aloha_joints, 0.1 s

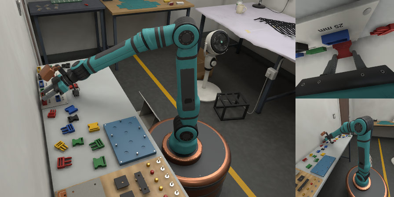R joints 50 3 116 88 23 -100, 612 -529 900, 81 -36 -46, 41 91 1, 46. Base. Camera 1007 482 1632, -61 -51 -60, -66 75 4
[0.881, 0.055, 2.021, 1.532, 0.409, -1.742, 0.42, 0.000, 0.000, 0.000]

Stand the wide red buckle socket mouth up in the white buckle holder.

[0.881, 0.056, 2.023, 1.534, 0.409, -1.745, 0.62, 0.000, 0.000, 0.000]
